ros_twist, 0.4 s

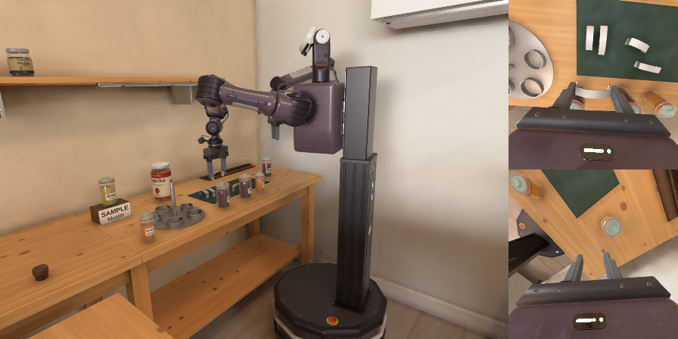R 391 -253 235, 0 -1 -100, 76 -65 0, 38. L 470 181 130, 0 0 -100, -19 -98 0, 66. Base. Camera -374 1272 494, 50 -83 -25, -86 -50 -3

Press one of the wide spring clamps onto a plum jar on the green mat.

right_twist: {linear: {x: 0.000, y: 0.001, z: 0.000}, angular: {x: 0.00, y: 0.00, z: 0.00}}
right_gripper: {position: 0.038}
left_twist: {linear: {x: -0.143, y: 0.126, z: 0.041}, angular: {x: 0.00, y: 0.00, z: 0.00}}
left_gripper: {position: 0.057}
cmd_vel: {linear: {x: 0.000, y: 0.000}, angular: {z: 0.000}}
